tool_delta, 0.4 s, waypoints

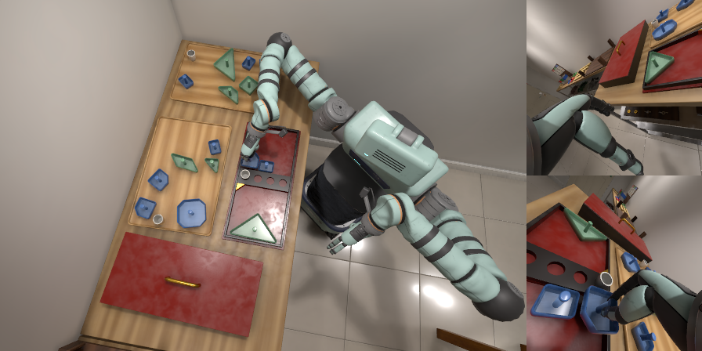R -20 905 368, 0 100 -1, -64 0 -77, 1, tips 13 29 105, 13 50 106, 5 37 54. L 265 826 77, 0 100 0, 77 0 64, 81, tips 13 10 103, 18 -89 104, 3 -90 105. Base. Camera 978, 3 95 31, 100 -3 0

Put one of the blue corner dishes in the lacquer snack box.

R499499512498500498499t501508497i501492497m500500500 L500500500
